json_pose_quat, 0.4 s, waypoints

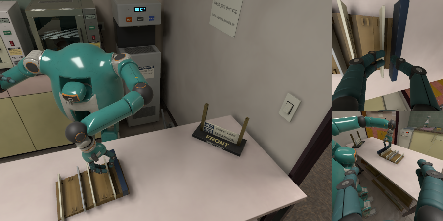R 276 -283 322, 41 86 -31, 91 -42 3, 126, tips 0 -75 146, 12 74 147, -12 74 147. L 507 240 110, -14 28 -95, -42 85 32, 11, tips 0 15 145, 12 -13 146, -12 -13 146. Base. Camera 1062 475 842, -80 0 -61, -3 100 4
{"right": {"position": [0.276, -0.283, 0.322], "rotation": [0.306, -0.677, -0.442, -0.503], "gripper": 0.126, "thumb": [0.000, -0.075, 0.146], "index": [0.012, 0.074, 0.147], "middle": [-0.012, 0.074, 0.147]}, "left": {"position": [0.507, 0.240, 0.110], "rotation": [0.037, 0.223, -0.962, -0.156], "gripper": 0.011, "thumb": [0.000, 0.015, 0.145], "index": [0.012, -0.013, 0.146], "middle": [-0.012, -0.013, 0.146]}, "base": [0.000, 0.000, 0.000]}

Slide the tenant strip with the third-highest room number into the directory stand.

{"left": {"position": [0.508, 0.240, 0.061], "rotation": [0.027, 0.224, -0.965, -0.136], "gripper": 0.010, "index": [0.012, -0.014, 0.146]}}
